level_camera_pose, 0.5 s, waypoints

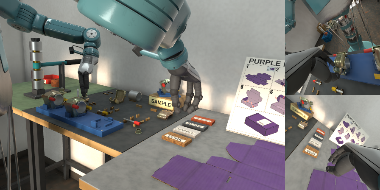R 117 189 605, 0 100 0, 82 0 58, 17, tips 15 31 124, 21 62 126, 4 63 125. L -209 233 891, -1 100 1, -8 -1 100, 15, tips 15 -26 124, 15 -68 126, 7 -44 69. Base. Camera 335, 1 25 97, 100 -6 0
R529547401500600500582500558017t500500500i500500500m500500500 L448558473499600501492499600015t500500500i500500500m500500500 B500500500

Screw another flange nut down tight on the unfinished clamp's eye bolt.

R529547401499600500582501558018i500501500m500501500 L448558472500600500412500547015m500500503
